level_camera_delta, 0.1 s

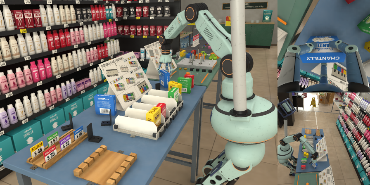R 182 473 1645, 0 100 1, -28 1 -96, 43, tips 0 -29 146, 25 11 145, -28 16 147. Base. Camera 565, -1 35 94, 100 3 0

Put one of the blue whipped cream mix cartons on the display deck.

R498465495500500500484t500506498i492500498m512493496 B500500500
